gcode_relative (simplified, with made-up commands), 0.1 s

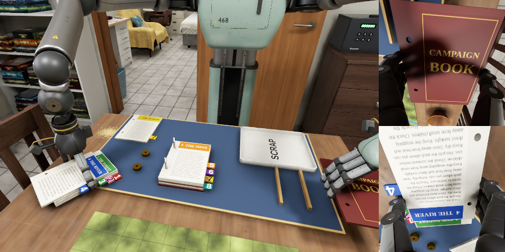R 579 -435 35, 0 -1 -100, -62 -78 1, 126, tips 0 -76 145, 23 68 146, 0 68 146, -23 68 146. L 615 292 120, 0 -4 -100, 4 100 -4, 126, tips 0 78 144, 23 -72 146, 0 -72 146, -23 -72 146. Base. Camera 1013 -24 506, -83 -15 -54, -17 99 -1

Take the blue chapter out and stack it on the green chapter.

T1 G91 G1 X0.0 Y0.0 Z0.0 A0.0 B0.0 C0.0 S111.7
T2 G91 G1 X0.0 Y0.0 Z0.0 A0.0 B0.0 C0.0 S117.4
